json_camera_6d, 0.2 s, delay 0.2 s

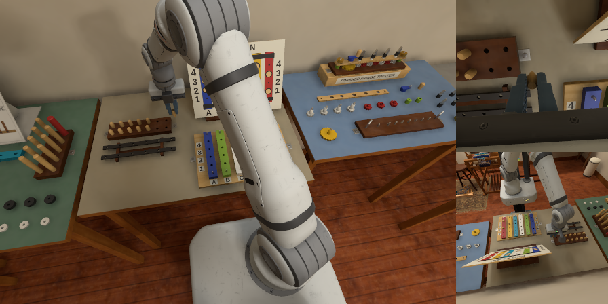R -200 -152 811, -1 55 83, 99 -13 9, 13. Base. Camera 675, 0 -55 -83
{"arm": {"position": [-0.200, -0.152, 0.811], "rotation": [-0.158, -0.825, 0.543, 0.987, -0.128, 0.094], "gripper": 0.013}, "base": [0.000, 0.000, 0.000]}

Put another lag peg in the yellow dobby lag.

{"arm": {"position": [-0.100, -0.136, 0.800], "rotation": [-0.158, -0.824, 0.544, 0.987, -0.130, 0.090], "gripper": 0.000}, "base": [0.000, 0.000, 0.000]}
